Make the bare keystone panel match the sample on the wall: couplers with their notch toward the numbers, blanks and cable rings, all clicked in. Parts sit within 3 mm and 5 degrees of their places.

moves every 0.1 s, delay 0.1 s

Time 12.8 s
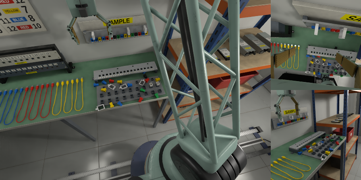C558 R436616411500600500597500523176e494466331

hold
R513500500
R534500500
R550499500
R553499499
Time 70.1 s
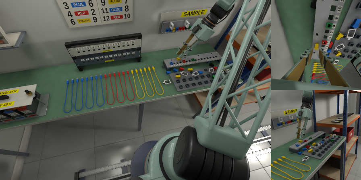C558 R586659435460591491522500403031e593493370

R492495498504499480500
R492496498504499480500
R491496499503500480500
R491496499503500480500
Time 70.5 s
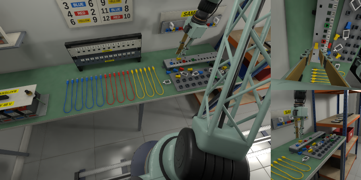C558 R583657434486599497523501403031e576481364

R491496499504500481500
R490498498504500482500
R489499498503500482500
R492504499503500485500
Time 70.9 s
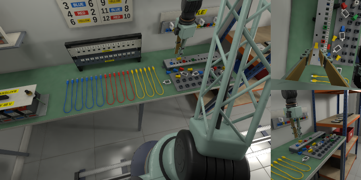C558 R579655434512599503522501402031e561476362

R497511500502500488500
R500512500501500492500
hold
hold
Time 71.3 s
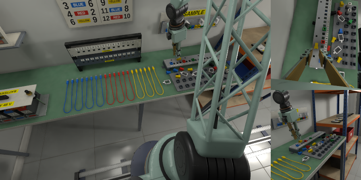C558 R577659433529596507522500402031e551478364

hold
R502505501
R504509501
R504514501
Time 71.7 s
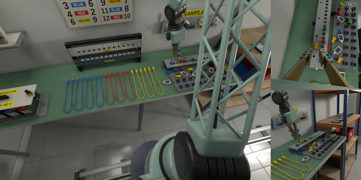C558 R577659434530595507522500402031e551479365

R504514501
R504512501
R503509501
R501506500
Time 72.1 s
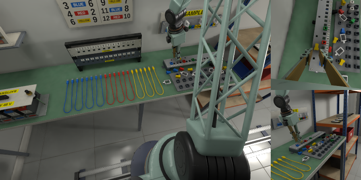C558 R579665434530595506522500402031e552482369

R501503500
hold
hold
R500500500500500500482
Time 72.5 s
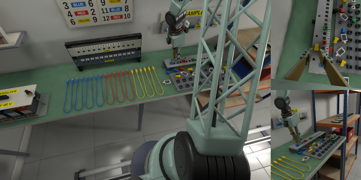C558 R580667434530595507522500402031e553484370

hold
hold
hold
hold
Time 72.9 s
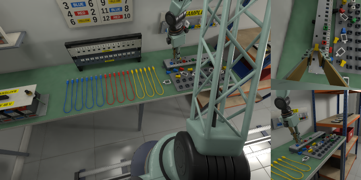C558 R580667434530595507522500402021e553484370

hold
R500499500500500501500
R500493500499500503500
R500488500499500506500
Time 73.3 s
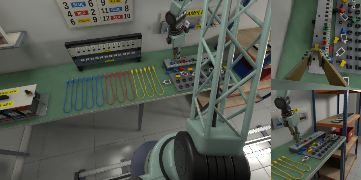C558 R580666434529595506522500402021e553483370

R501488498498500510500
R502493497497500514500
R502495498496500516500
R502495498496500517500
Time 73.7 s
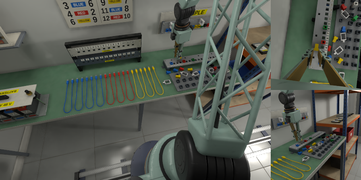C558 R580662433515599503522500402021e559480366

R503496497496500518500
R503497497496500519500
R503497497496500519500
R503497498496500519500
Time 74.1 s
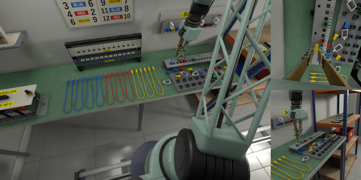C558 R581660432491600497522499403021e572481365

R503498497496500520500
R503498497496501520500
R503498497496501520500
R503498497497500520500
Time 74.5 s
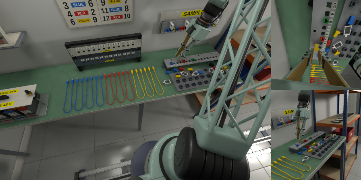C558 R582658431465593491522499403021e586487368

R503498496496500520500
R503498496496500520500
R503499496496500519500
R503499496496501519500
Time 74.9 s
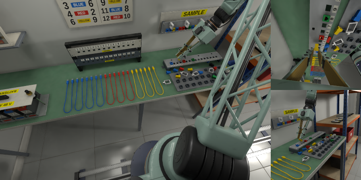C558 R583657430442580486523500403021e600497372

R504499496496501520500
R504500496496500520500
R505501495495500520500
R505502495495500520500
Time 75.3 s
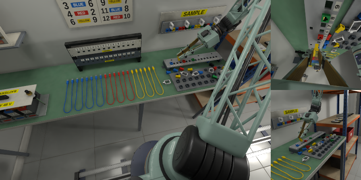C558 R585657428423562482523500403021e613511377

R504505496496500519500
R502509497497501517500
R501508497498501512500
R501505498
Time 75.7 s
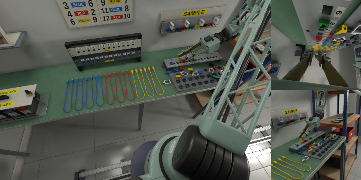C558 R587659427411541479523500403021e624529382

hold
hold
hold
R499501499
